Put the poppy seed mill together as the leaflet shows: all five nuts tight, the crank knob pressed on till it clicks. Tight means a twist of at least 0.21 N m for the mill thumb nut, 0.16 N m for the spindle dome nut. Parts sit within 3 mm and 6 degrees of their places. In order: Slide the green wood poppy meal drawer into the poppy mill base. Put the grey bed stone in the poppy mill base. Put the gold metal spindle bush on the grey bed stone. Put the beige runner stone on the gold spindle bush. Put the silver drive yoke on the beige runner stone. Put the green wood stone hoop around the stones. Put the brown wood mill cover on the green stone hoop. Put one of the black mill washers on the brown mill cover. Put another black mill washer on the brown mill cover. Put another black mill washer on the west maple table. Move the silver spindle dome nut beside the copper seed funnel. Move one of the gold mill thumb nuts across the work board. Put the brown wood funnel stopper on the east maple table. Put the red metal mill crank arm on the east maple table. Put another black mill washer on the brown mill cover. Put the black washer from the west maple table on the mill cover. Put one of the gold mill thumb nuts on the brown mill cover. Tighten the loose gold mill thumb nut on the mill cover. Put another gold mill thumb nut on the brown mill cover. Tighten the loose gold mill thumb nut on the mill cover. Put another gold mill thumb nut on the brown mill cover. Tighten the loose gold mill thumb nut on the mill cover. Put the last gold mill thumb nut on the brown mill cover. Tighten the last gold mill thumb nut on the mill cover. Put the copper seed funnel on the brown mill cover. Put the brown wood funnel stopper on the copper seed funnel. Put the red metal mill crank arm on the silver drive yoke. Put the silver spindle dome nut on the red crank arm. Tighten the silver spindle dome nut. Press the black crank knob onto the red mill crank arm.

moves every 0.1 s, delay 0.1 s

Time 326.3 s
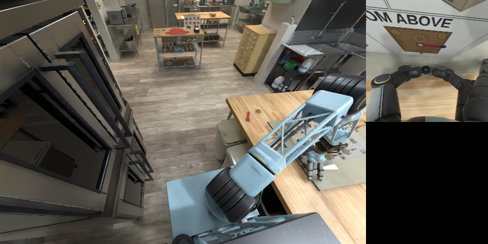C550 R715718336511599498503498400019t500478658i530625657m500520660r470622660e631564333

R499503500t500500499i500493506m500497498r500497503
Rr500494505
Ri500492506r500493505
Rt500501501i500492506m500497500r500494505
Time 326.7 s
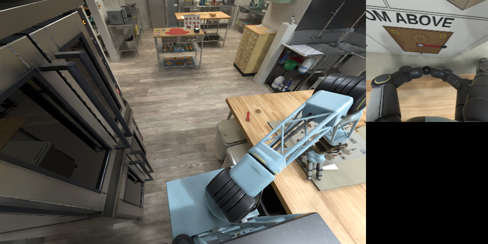C550 R715719336511599498503498400015t500479656i530619662m500518658r470619662e631564333

Ri500492506r500495504
Ri500492505r500494504
R499499500t500502500i500492505m500496499r500497502
R499496500i500492505
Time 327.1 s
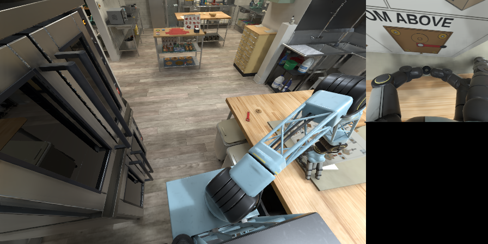C550 R715719336511599498503498400015t500479657i530613666m500517659r470611668e631564333

R500493500t500503499i500492505r500498501
R500491500i500492505m500496499
R498486499i500494503r500497502
R495478499t500503499i500496502r500497502
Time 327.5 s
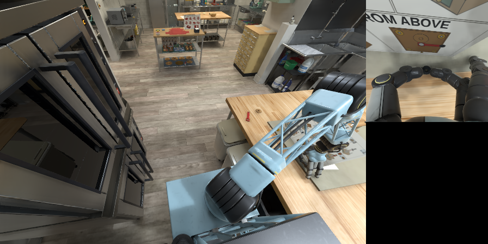C550 R715716336511599498503498400014t500479657i530605671m500517659r470608670e630562333

R491467498
R487459497
R484454496
R482452494
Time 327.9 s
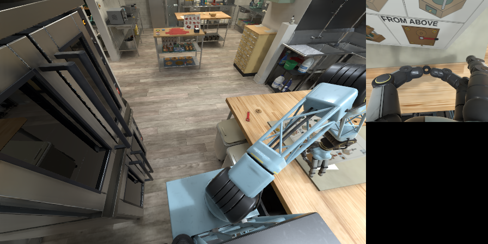C550 R711704335511599498503498400014t500479657i530601673m500517660r470605672e623552331

R480452493
R479453491
R478453490
R478453489
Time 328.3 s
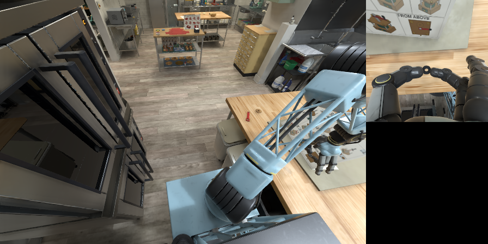C550 R703684333511599499503498400014t500479657i530601673m500517660r470605672e610537327

R477455490
R479459491
R484468493
R490479495
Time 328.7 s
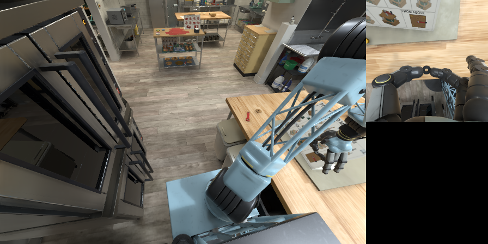C550 R693665328511599499503499400014t500479657i530601673m500517660r470605672e596525321

R495490497
hold
hold
hold
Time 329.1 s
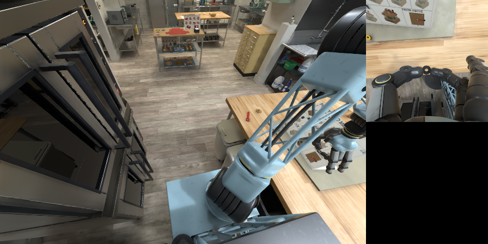C550 R691659327511599499503498400014t500479657i530601673m500517660r470605672e591522318

hold
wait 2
B501500500
B505500500
B510500500
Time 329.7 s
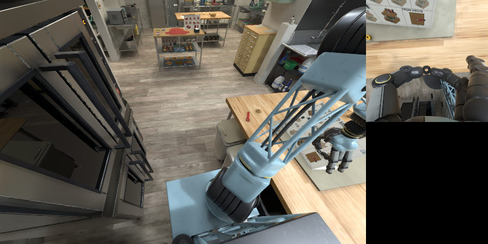C550 R691659327510599498503498400014t500479657i530601673m500517660r470605672e591522319

B515500500
B521500499
B526500499
B531500499
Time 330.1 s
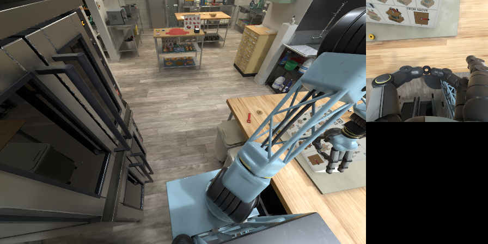C550 R691659327510599498503498400014t500479657i530601673m500517660r470605672e591522319

B536500500
B541500499
B545500499
B550500499
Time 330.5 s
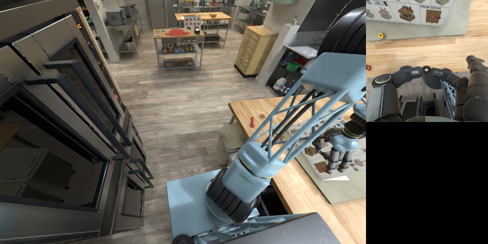C550 R691659327510599498503498400014t500479657i530601673m500517660r470605672e591522319

B554500499
B557500498
B561500498
B564500498
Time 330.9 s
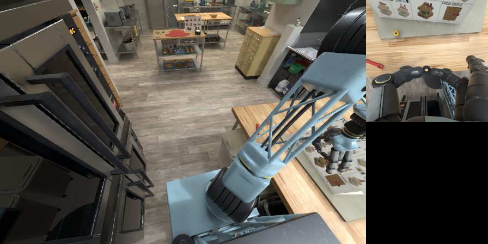C550 R691659327510599498503498400014t500479657i530601673m500517660r470605672e592522318

B567500499
B569500499
B572500498
B574500498
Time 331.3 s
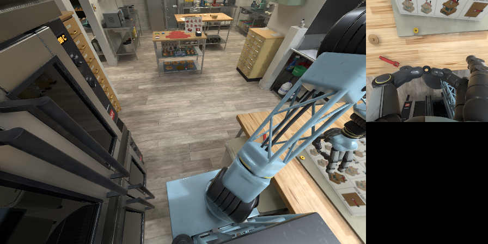C550 R691659327510599498503498400014t500479657i530601673m500517660r470605672e591522319

B575500498
Rt500503499i500499500m500495498 B575500498
B576500498
B577500498
